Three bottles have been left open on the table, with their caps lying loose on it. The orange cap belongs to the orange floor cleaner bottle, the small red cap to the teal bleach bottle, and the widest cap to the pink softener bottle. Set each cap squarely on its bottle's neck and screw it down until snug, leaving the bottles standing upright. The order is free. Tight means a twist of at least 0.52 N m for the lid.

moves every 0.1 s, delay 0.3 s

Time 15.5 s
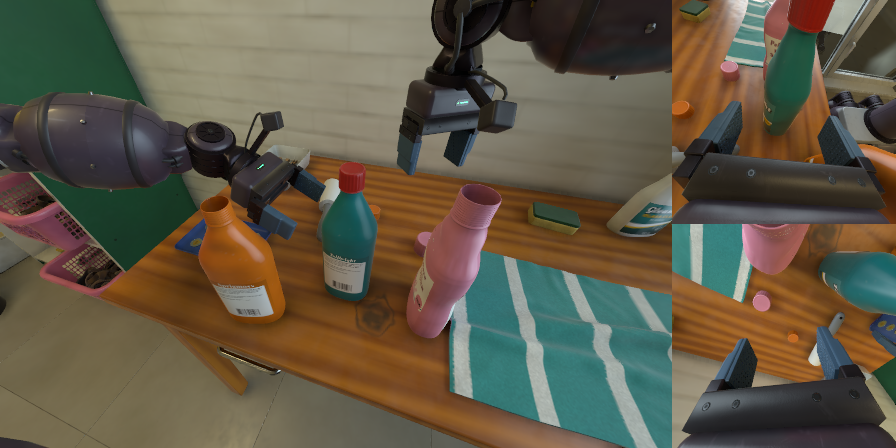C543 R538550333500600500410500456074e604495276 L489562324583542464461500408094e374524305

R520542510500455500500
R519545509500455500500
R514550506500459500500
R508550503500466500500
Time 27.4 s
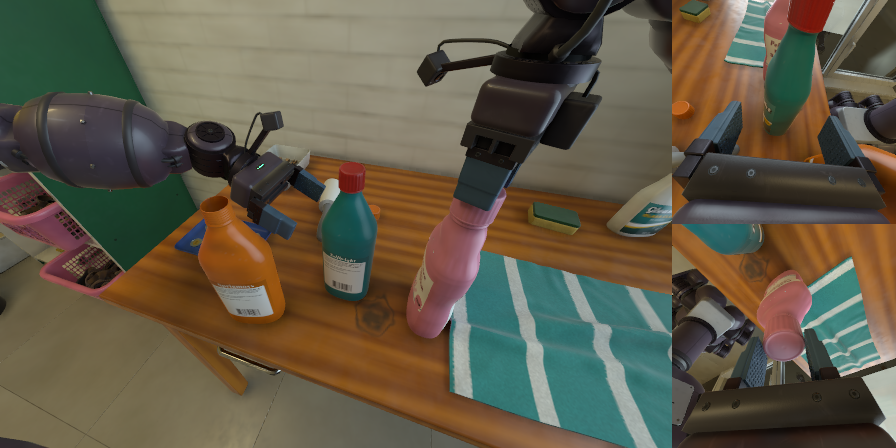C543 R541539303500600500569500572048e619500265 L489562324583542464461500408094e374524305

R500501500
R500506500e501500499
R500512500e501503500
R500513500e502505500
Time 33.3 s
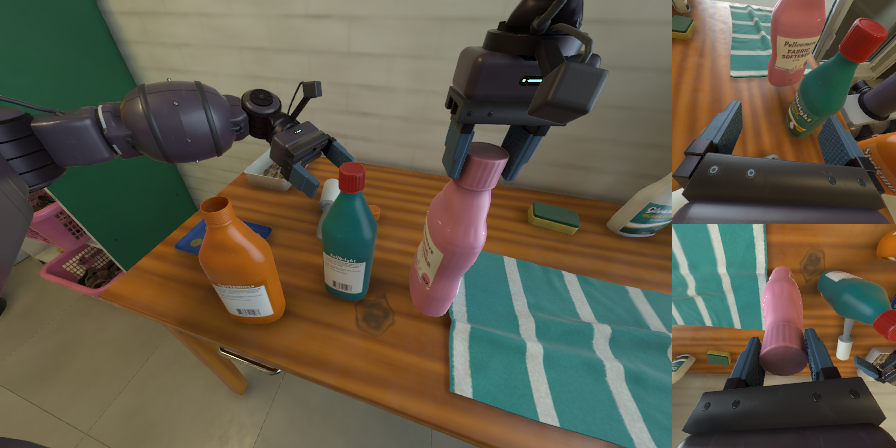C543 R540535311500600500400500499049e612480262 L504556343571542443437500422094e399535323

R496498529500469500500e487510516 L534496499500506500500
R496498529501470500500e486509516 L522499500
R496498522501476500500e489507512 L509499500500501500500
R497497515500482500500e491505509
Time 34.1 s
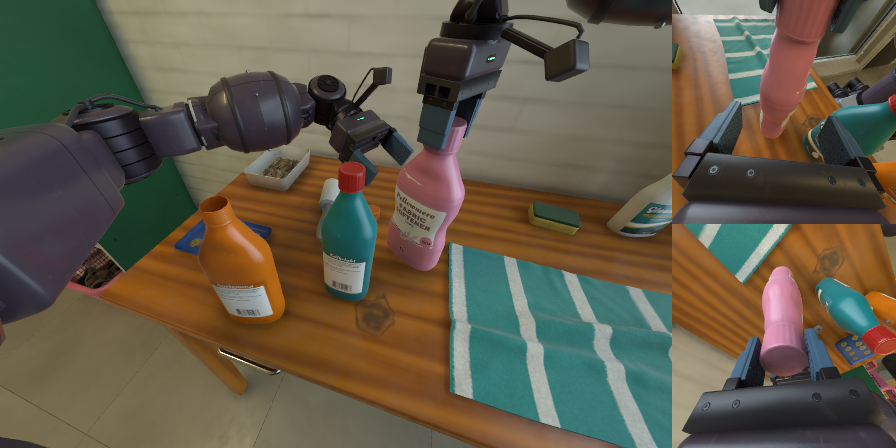C543 R537535330500600500425500434049e603487274 L525553343563542434428500431094e420538331

R500497500
hold
hold
hold
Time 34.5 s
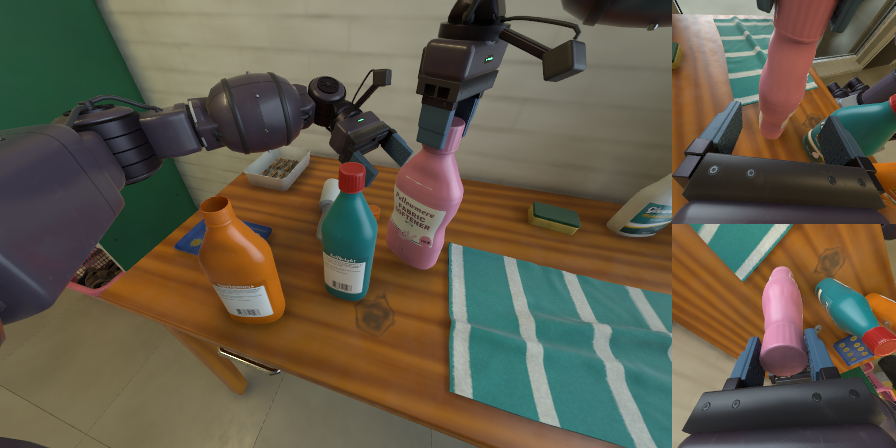C543 R537535330500600500425500433049e603487274 L525553343563542434428500431094e420538331

L507503494
L515507489
L520511484
L519511483
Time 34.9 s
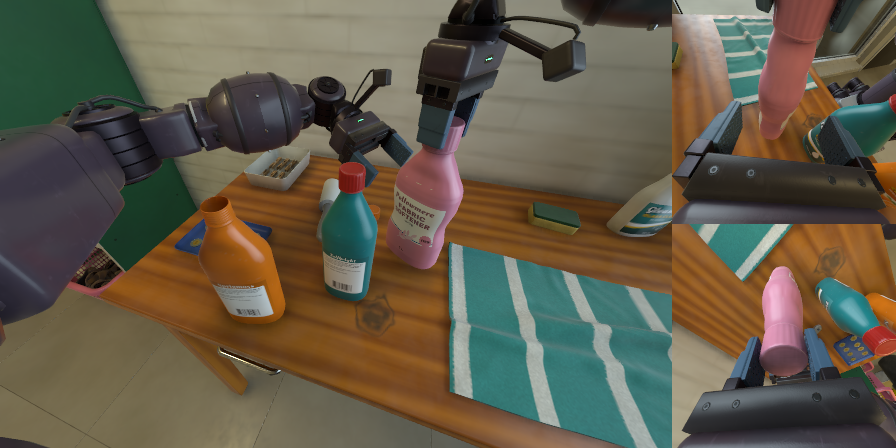C543 R537535330500600500425500433049e603487274 L526554341563542434428500431094e421538331

L518511482
L516510482e508504501
L514509485
L509506490
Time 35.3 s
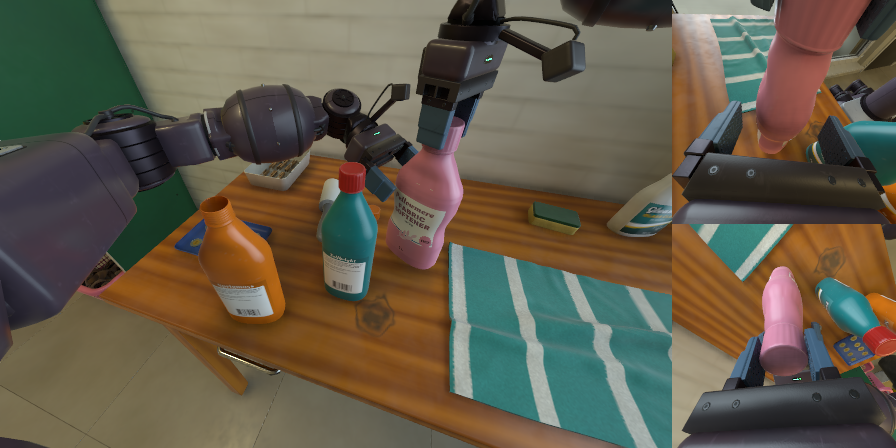C543 R537535330500600500425500433049e603487274 L533558336563542434428500431094e425542331

L505503494
hold
hold
L500500499501500500460
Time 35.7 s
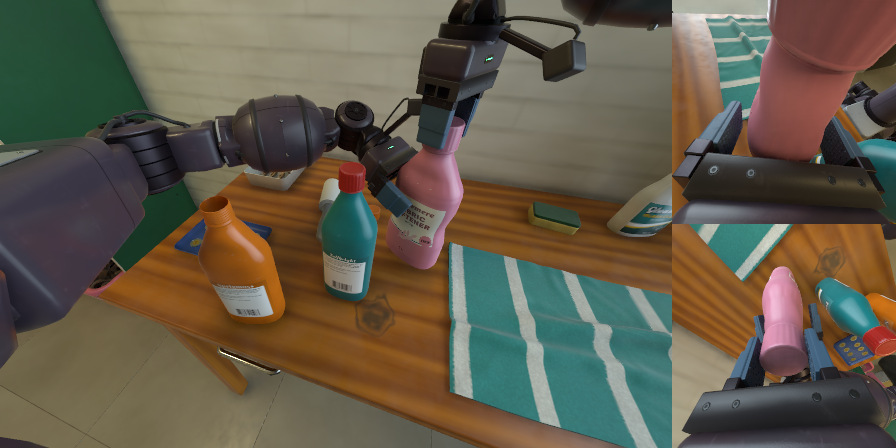C543 R537535330500600500425500433049e603487274 L537561331563542434428500431094e427543331

L500500499501500500460
L500500499500500500460
hold
hold
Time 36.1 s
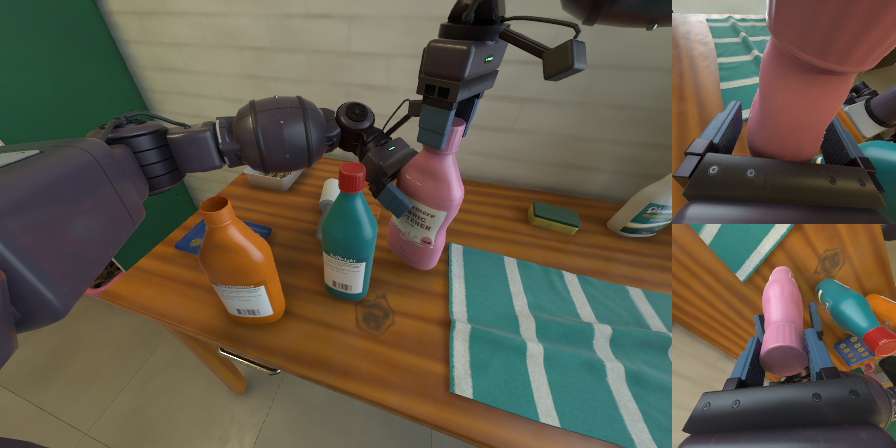C543 R537535330500600499425500433049e603487274 L537561331563542435428500431094e427543331

L500500499500500500460
L500500499500500500460
L501500499500500500490
L501500499500500500490
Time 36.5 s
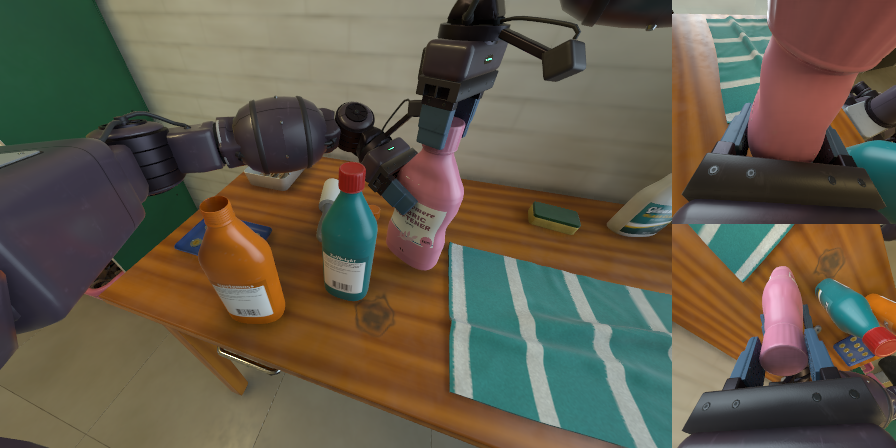C543 R537535330500600499425499433049e603487274 L537561331563542434428500431065e427543331

L500500499500500501490
hold
hold
L501500499500500500500
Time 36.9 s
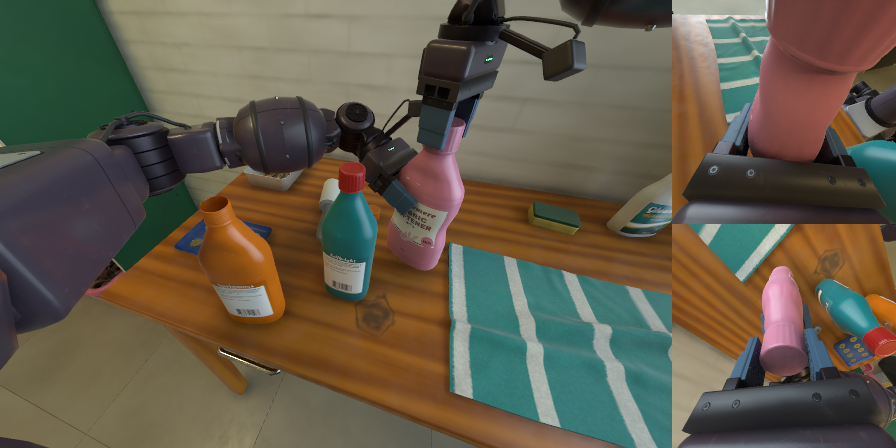C543 R537535330500600499425500433049e603487274 L537561331563542434428500431065e427543331

hold
hold
hold
R499496500501515500500
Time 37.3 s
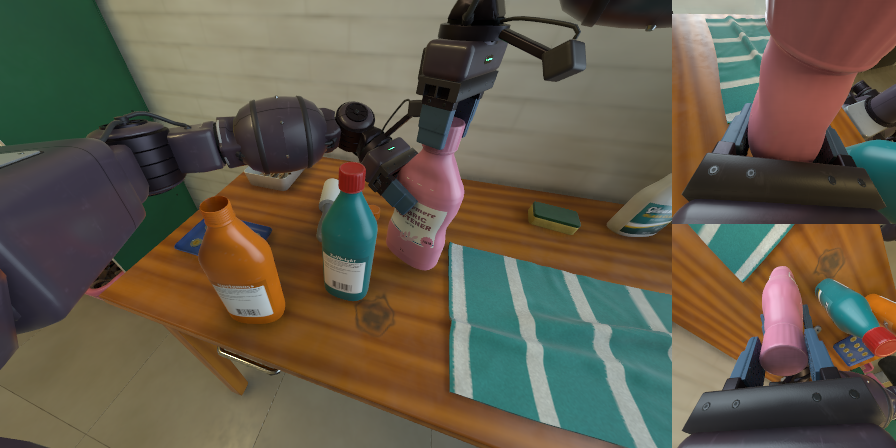C543 R537535330500600499425500433049e603487274 L537561331563542434428500431065e427543331

R499496500501530500500
R499496500501537500500e498491497
R499495500501536500500e498490496
R500495500501531500500e498490496
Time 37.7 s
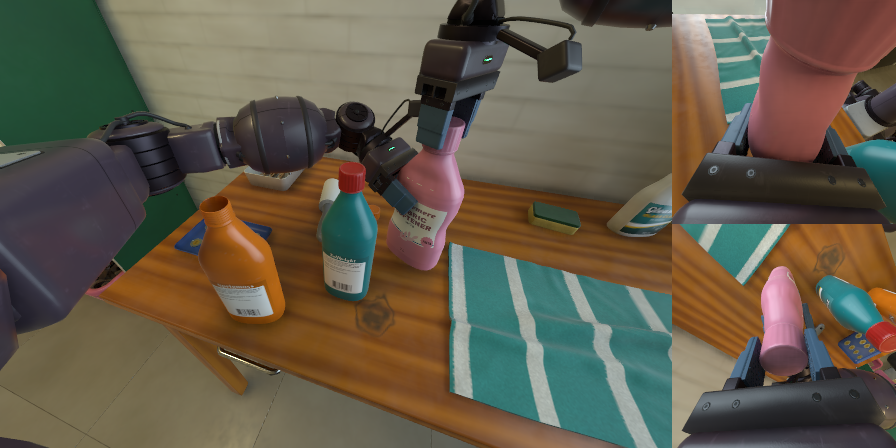C543 R537535330500600499411500454049e603487274 L537561331562542434427500432065e428543331

R500495500501525500500e499493497
R500496500501520500500e499495498
R500496500500516500500e499497499 L501500501
Re499497499
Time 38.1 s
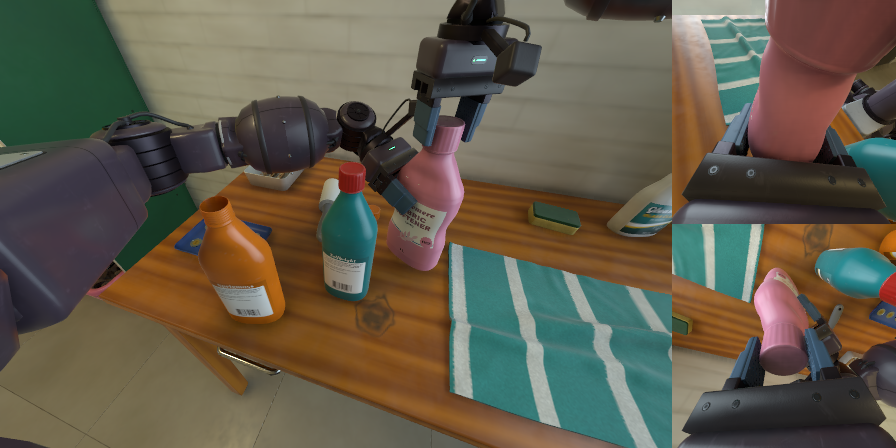C543 R537535330500600500401500486049e602484273 L537561331560542432425500434065e429543331

R499495498499506500500
hold
hold
L501500501500495501528
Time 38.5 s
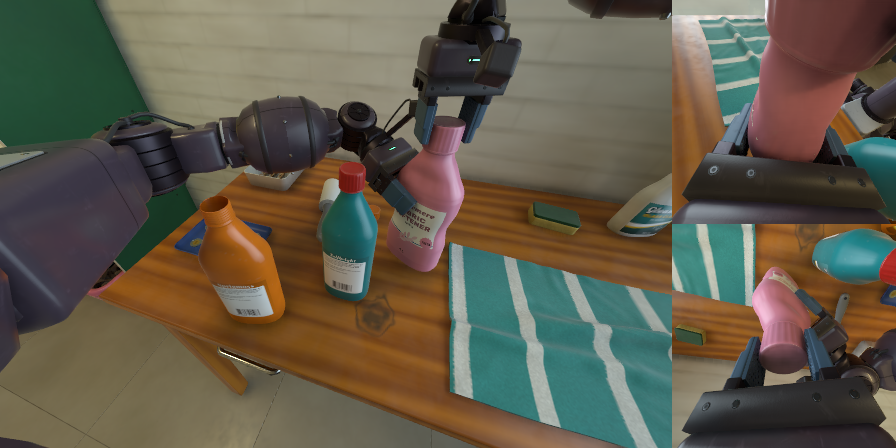C543 R537535330500600500400500496048e602483273 L537561331560542432425500434065e429543331

hold
hold
hold
hold
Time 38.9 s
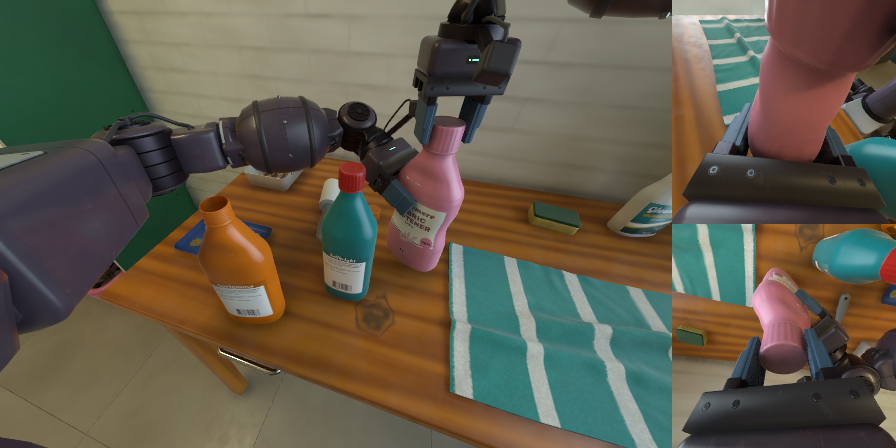C543 R537535330500600500400500497048e602483272 L537561331560542432425500434065e429543331

hold
L498498501
L491494509
L482488518
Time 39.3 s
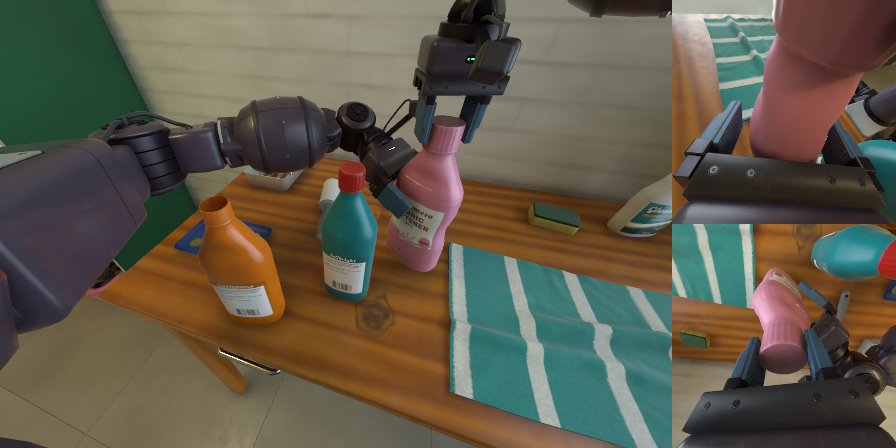C543 R537535330500600500400500501048e602483272 L538561331562542434428500431093e428543331

L473482526e486487499
R500496497500502500500 L471480529e486485499
R502496487500510500500 L477483524
R503497475500520500500 L486491514
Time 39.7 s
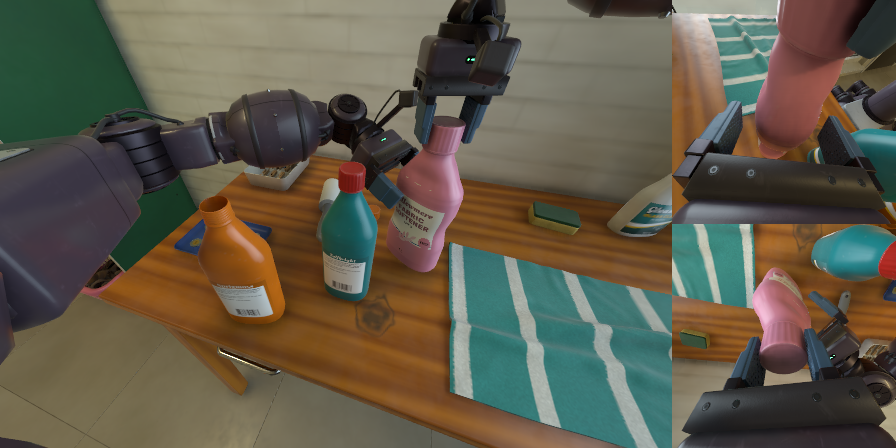C543 R537535330500600500400500500048e602483272 L531557337563542435428499431093e424541331

R505497466500528500500e514486481 L494496506
R505495462500531500500e516484477
R505494461500532500500e514484477 L499499499
R505496462499532500500e514487478
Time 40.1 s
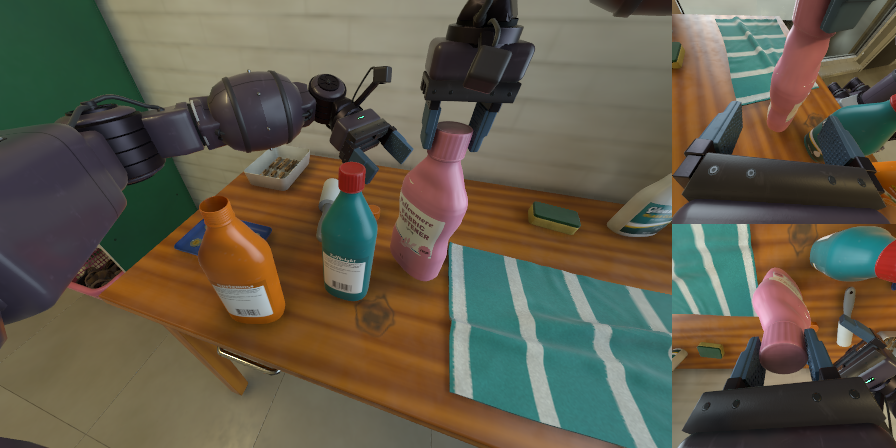C543 R538535322500600500403500525048e606480268 L524552345563542435428500431093e421538331

R504500468499528500500e511490482
R503504474499522500500e510499489
R502507484500514500500e510508496
R501509492500507500500
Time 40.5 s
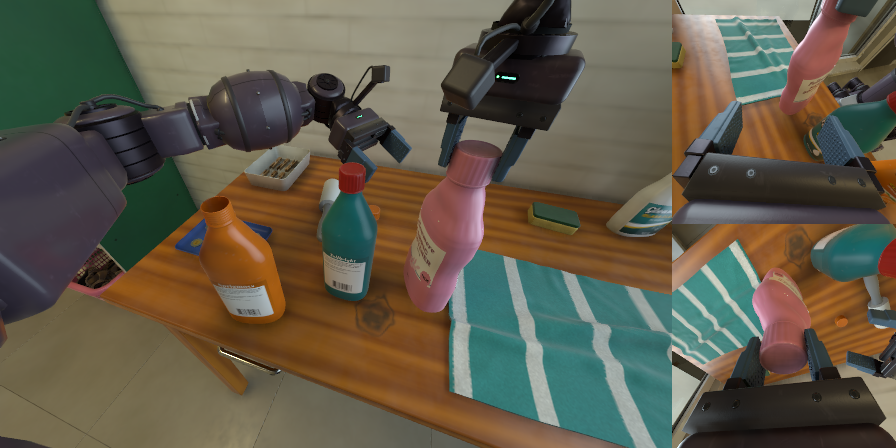C543 R540536307500600500423500564048e611475259 L524553345563542435428500431093e421538331

R500509497
R499510498
R500510500
R501509500
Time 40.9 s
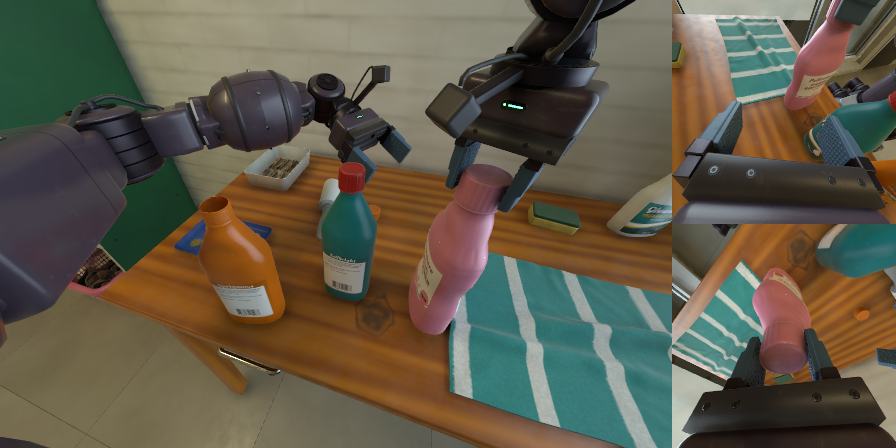C543 R541541302500600500432500574048e614478259 L524553345563542435428500431093e421538331

R500504500
hold
hold
hold
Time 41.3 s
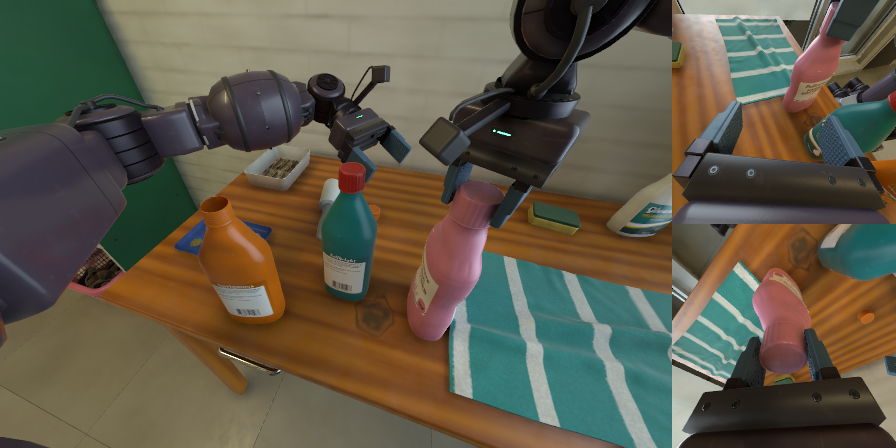C543 R541545303500600500432500574048e614480260 L524553345563542435428500431093e421538331

R500501500500500500526 L487502500499497499500e485510495
R500499500 L472503499498494497500e468514489
R499487500 L457506499497491496500e453513483
R499474503500498500516 L451506499497490496500e447513477
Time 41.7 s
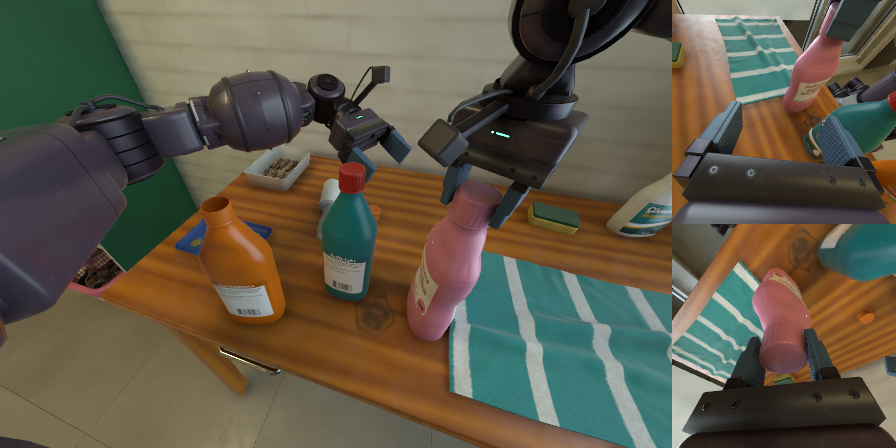C543 R541545303500600500432500574048e614480260 L521553345565541436430500429093e419539330

R496464513500488501500 L447506498496489495500e446517471
R492469526500476500500 L445506497496489495500e449521466
R489484542499465500500 L446510500496489495500e452518464
R488495550499459500500 L446510500496489495500e453506464
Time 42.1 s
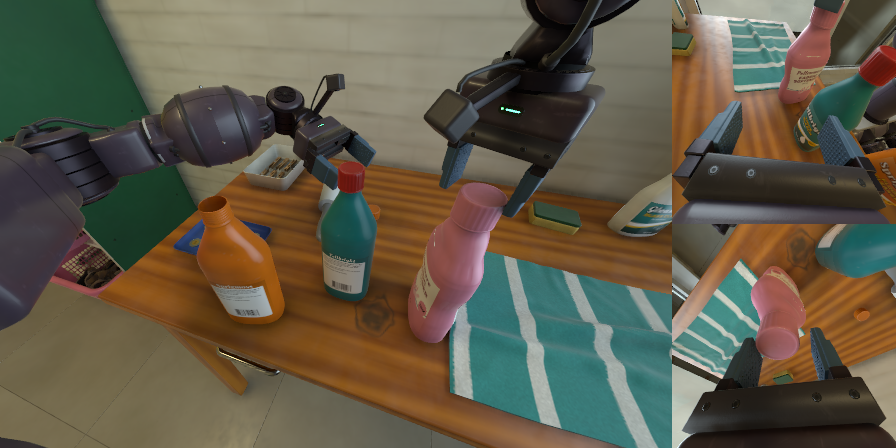C543 R540536305500600500428500569074e613478259 L504555344574535443439500421093e398545322

R487499551500456500500 L446507499497489494500e454494463
R487498551501455500500 L446506498498489494500e458488463
R487501550501454500500 L446508498497489494500e461484462
R488506548501456500500 L447509497497489494500e465483462
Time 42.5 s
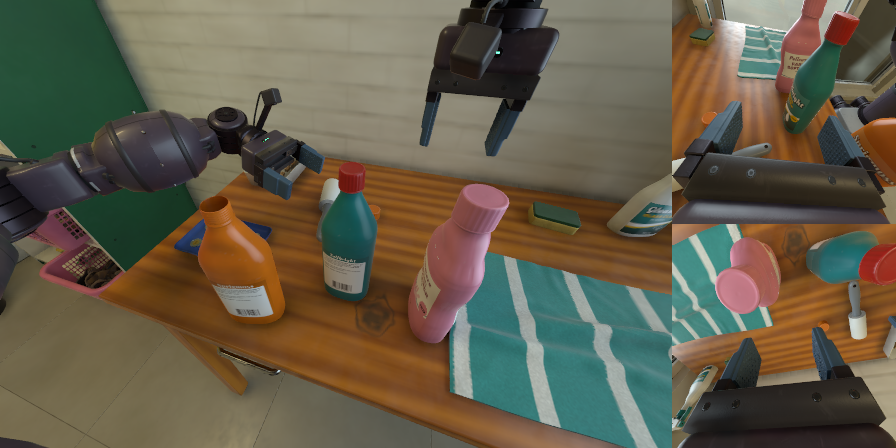C543 R536532323500600499402500522064e604482270 L482559344585526454453500412093e378548306

R490510539501462500500 L456507493498490495500e471492463
R492511530502468500500 L466505488499492495500e477505465
R494513524502472501500 L471505486499492496500e480514464
R494518523502472501500 L475506481498492496500e481519460
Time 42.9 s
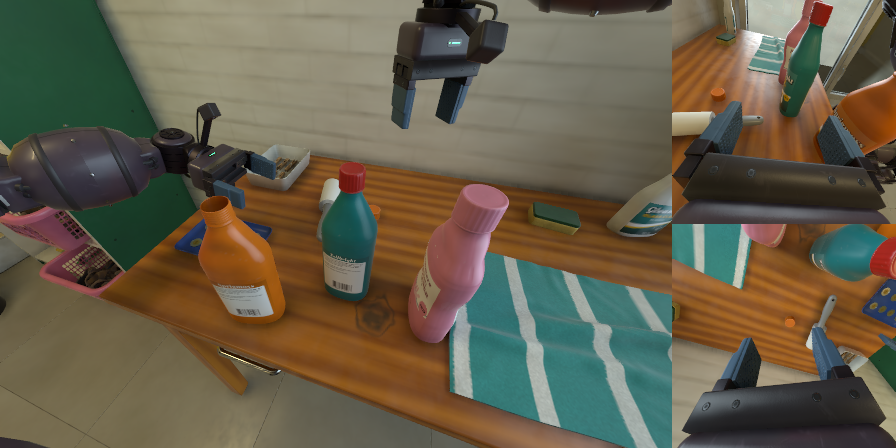C543 R531534344500600500410500457064e593489281 L460563342593517469468500405093e364542291

R495522522503471501500 L479506475498492495500e482524454
R495524520504469501500 L482505468499492495500e485530449
R495532521504465501500 L486506461499491495500e490539441
R494542522505460500500 L491506453499491495500e496547431
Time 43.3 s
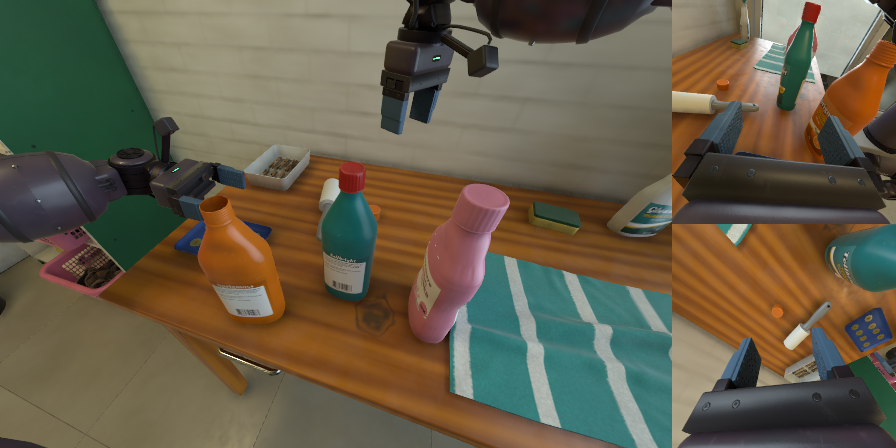C543 R528540352498600502430500428064e587496286 L451564335597512478478500403093e356549274

R494547522506456500500 L495506449500491494500e504551426
R494547522507455500500 L497505449500491495500e513549426
R495550521507456499500 L498505460500493496500e513534440
R495551520507458498500 L499503472500496497500
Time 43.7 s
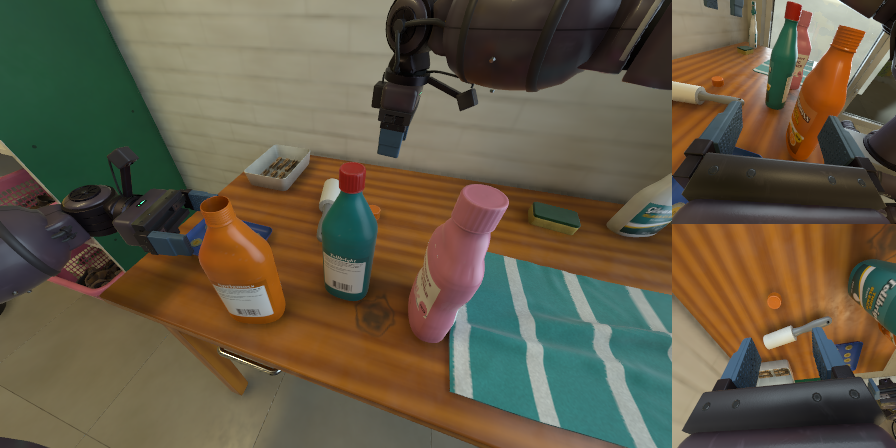C543 R526558362494600507486507401064e583507290 L446567314600504492492500400093e353567247

R496552514506463498500 L500501485500498498500
R497553508504468498500 L500501494
R500543503503477498500
R500531501502485498500
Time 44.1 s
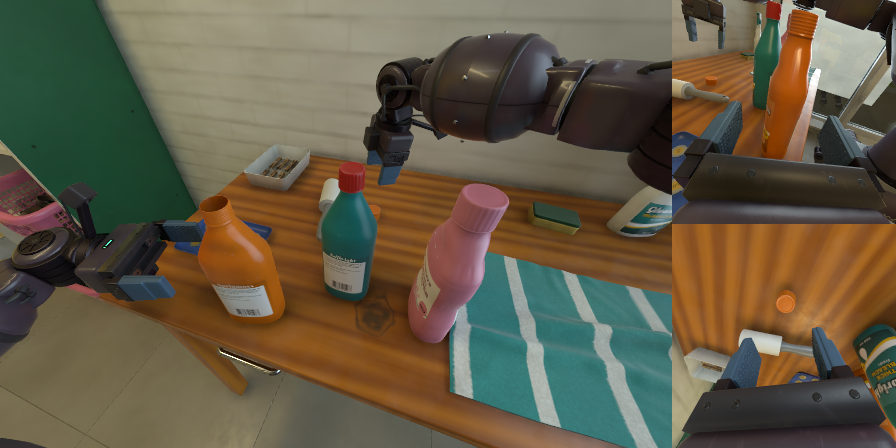C543 R524579369491599512541515410064e579521293 L445569304600500499499500400093e357575228

R500515500502492499500
hold
R501501500500500500500
hold
